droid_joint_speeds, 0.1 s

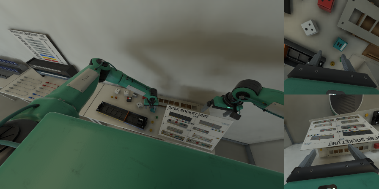R joints 86 70 -100 125 -99 80 -125, 449 -333 343, -1 0 -100, 0 100 0, 110. L joints 74 14 -121 86 74 -55 -87, 515 39 94, 0 0 -100, 21 -98 0, 66. Torso joints 876. Base. Head 14 55. Camera 126 15 856, 55 14 -82, 24 -97 0

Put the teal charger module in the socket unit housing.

[0.00, 0.00, 0.00, 0.01, 0.00, 0.00, 0.01, 0.00, -0.13, -0.21, 0.04, -0.54, 0.21, 0.08, -1.35, 0.40, -0.001, 0.000, 0.000, 0.00, 0.00, 0.00]
